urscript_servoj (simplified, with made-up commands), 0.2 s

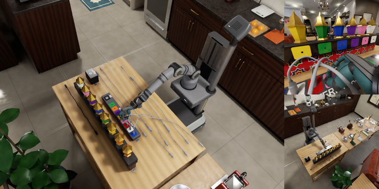R joints 2 50 6 65 -49 7 105, 762 49 59, 55 51 -66, 72 -69 7, 2, tips 17 28 92, 15 48 93, 6 38 52. Torso joints 416. Base. Camera 1178 745 1444, -38 -47 -80, -82 57 5
servoj([0.0288, 0.8667, 0.1123, 1.1300, -0.8489, 0.1135, 1.8247])
rq_move(248)
set_thumb([0.017, 0.028, 0.092])
set_index([0.015, 0.048, 0.093])
set_middle([0.006, 0.038, 0.052])
set_torso([0.416])
set_base([0.000, 0.000, 0.0000])

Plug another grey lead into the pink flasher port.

servoj([-0.0919, 0.8791, -0.0672, 1.1384, -0.8338, 0.0804, 1.9415])
rq_move(255)
set_thumb([0.020, 0.057, 0.068])
set_index([0.023, 0.021, 0.068])
set_middle([0.006, 0.038, 0.053])
set_base([0.000, 0.000, -0.0001])
